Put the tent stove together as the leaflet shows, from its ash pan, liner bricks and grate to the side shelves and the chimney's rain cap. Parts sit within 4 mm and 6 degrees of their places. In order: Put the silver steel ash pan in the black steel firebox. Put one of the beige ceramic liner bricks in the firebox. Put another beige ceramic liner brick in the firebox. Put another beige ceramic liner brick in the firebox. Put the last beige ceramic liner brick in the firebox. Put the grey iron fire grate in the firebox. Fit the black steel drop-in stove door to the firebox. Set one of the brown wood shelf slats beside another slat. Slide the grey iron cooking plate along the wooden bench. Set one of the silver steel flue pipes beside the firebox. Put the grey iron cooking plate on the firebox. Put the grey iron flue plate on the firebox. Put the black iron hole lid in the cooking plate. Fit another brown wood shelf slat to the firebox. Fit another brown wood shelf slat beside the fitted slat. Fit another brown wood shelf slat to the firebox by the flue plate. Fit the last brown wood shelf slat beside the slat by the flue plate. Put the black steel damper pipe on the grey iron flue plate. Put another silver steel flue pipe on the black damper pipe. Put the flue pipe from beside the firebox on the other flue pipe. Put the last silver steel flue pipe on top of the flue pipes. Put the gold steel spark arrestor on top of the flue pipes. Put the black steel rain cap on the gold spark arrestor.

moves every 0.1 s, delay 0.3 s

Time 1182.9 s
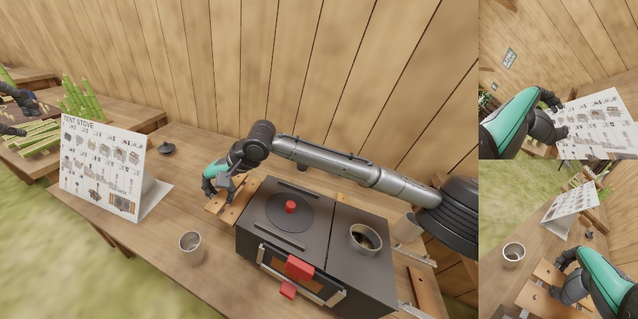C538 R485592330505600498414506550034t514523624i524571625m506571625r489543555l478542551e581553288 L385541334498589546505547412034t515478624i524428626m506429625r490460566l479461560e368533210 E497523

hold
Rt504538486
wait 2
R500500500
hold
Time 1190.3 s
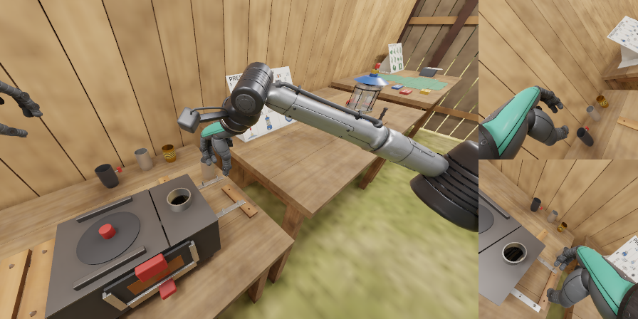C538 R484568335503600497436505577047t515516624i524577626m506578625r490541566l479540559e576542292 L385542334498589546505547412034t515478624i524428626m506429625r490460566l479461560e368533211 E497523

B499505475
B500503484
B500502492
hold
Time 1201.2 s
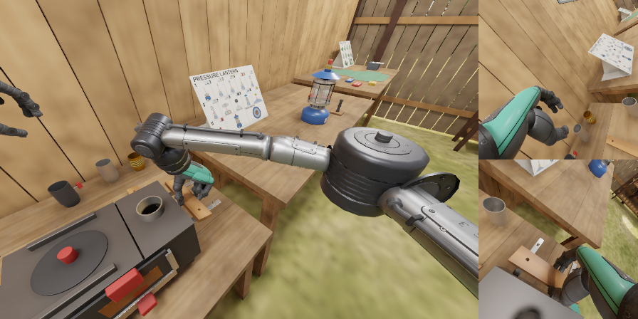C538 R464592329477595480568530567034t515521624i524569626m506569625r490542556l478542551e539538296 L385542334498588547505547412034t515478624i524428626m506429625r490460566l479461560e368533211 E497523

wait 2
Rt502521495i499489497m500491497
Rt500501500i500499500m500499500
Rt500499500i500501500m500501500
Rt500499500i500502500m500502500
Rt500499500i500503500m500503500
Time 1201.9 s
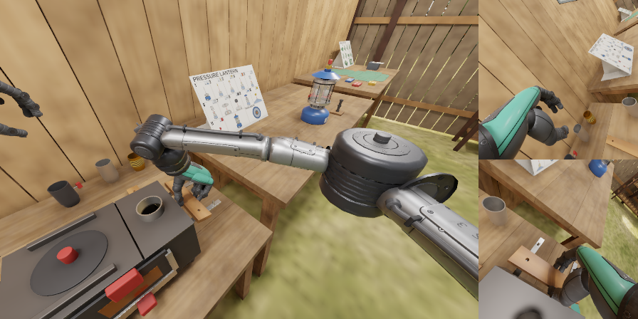C538 R464593329477595481568530567034t515520624i524569626m506569625r490542556l478542551e539539296 L385542334498588547505547412034t515478624i524428626m506429625r490460566l479461560e368533211 E497523

Rt500499500i500503500m500503500
Rt500496500i500507500m500506500r500500503l500499503
Ri500505500r500499503
Rt501497500r500498507l501498506
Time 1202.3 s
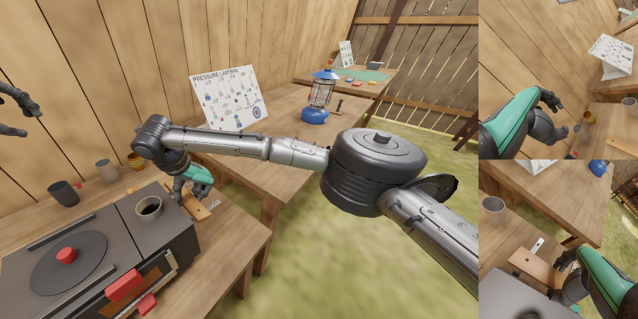C538 R464593329477595481568530567039t515517625i524571626m506571625r490542556l478542551e539539296 L385542334498588546504547412034t515478624i524428626m506429625r490460566l479461560e368533210 E497523

Rl501499503
hold
Rr500500502l500500502
Rr500500502
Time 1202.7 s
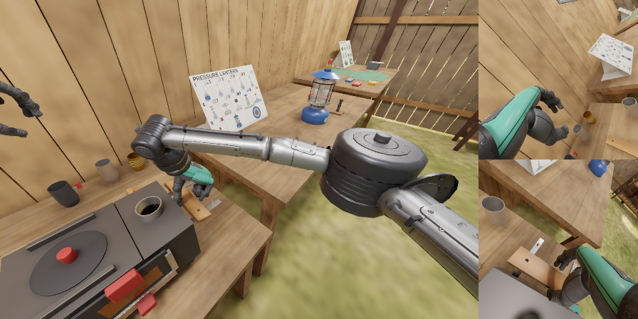C538 R464593329477595481568530567046t515516624i524577626m506577625r490541560l478540554e539539295 L385542334498589546504547412034t515478624i524428626m506429625r490460566l479461560e368533210 E497523

Rr500500502
Rr500500502l500500502
R499498499 L501505502499502500500t500505500i500495500m501494500
R500495500l501500501 L504516506497506500500t500510500i500490500m501490500
R500490501 L507528511494510500500m500491500
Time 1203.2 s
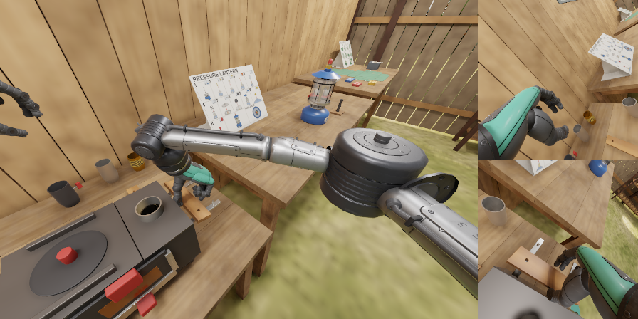C538 R464593329477595480568530567046t515516624i524577626m506577625r490540565l478540558e539539296 L385542334498589546504547412034t515478624i524428626m506429625r490460566l479461560e368533210 E497523

R502485502 L510536515493512500500
R503478502 L512543518492514501500
R504472503t500499500e502482500 L513548520491516502500
R508468503501499499500t500501500e505473500 L514552522490518502500
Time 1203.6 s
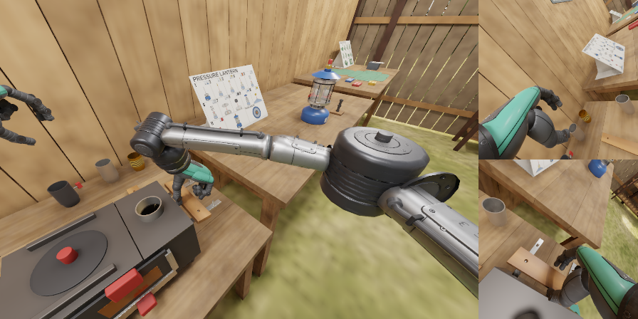C538 R464591329477595481568530567046t515516624i524577626m506577625r490540566l479540559e539538296 L387548337501590543498543410051t515486624i524420626m507420625r490460566l479461560e368533213 E497523

R516467503502497498500t500502500e513471500 L514553522490519503500
R528470503504494496500e525470499 L515554522490519504500
R541473505505492494500e536470497 L516553522490518504500
R552477506506490494500e545476496 L516553522491517505500
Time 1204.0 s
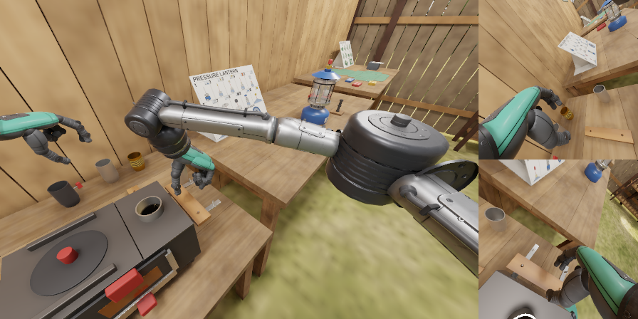C538 R466580330478596481568529568048t515514624i524577626m506577625r490540566l479540559e541531296 L392567344507595529476530408054t515488624i524419626m506419625r490460566l479461560e368536225 E497523

R557481506507489494500e553483493 L515552520492517506500
R559484506507489493500 L513549518493516506500
R559484505508489493500 L511545515494514505500
R559485505508489494500 L508539511495511505500
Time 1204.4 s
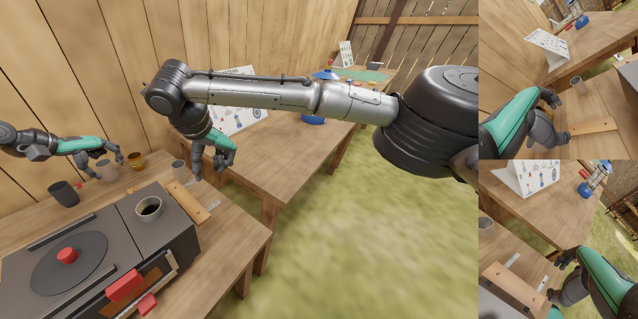C538 R481569332486598487562519576047t516516624i524577626m506577625r490540566l479540559e554520295 L399590353508599513451515414054t515488624i524419626m506419625r490460566l479461560e373543243 E497523

R559485505508489494500e555496476 L505533506496509504500e517509522
R560486505509489494500e554497472 L503522503498506503500
R559485505509489495500e554502466 L501510502
R559486505509489496500e553510462
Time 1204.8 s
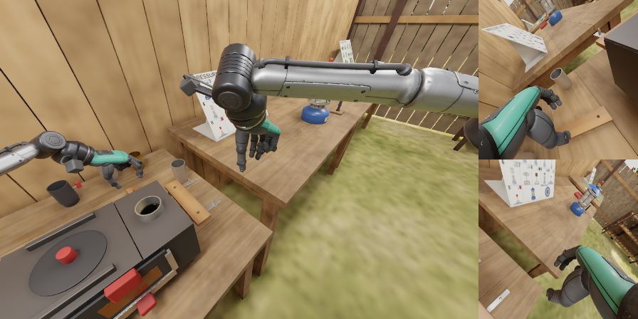C538 R506562334496600497549505587046t516516624i524577626m506577625r490540566l479540559e577516289 L403609358503600502434503425054t515488624i524419626m506419625r490460566l479461560e382550258 E497523

R559486505509489496500e550515458
R560486505510489497500
R560486505510489497500
R560486505510489497500
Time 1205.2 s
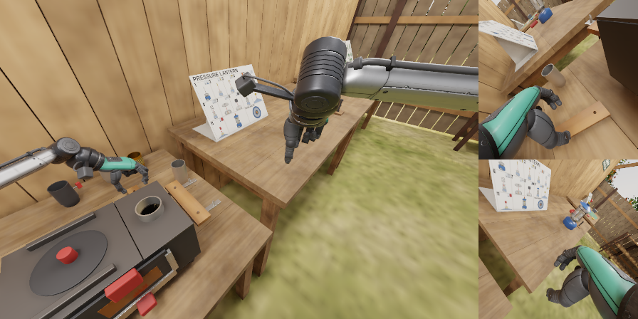C538 R531557337502599510535490593046t516516624i524577626m506577625r490540566l479540559e600517275 L404615359500600500430500429054t515488624i524419626m506419625r490460566l479461560e385552262 E497523

R560485506510489498500
R559486505510489499500
R559486505510489499500
R555487505510490499500
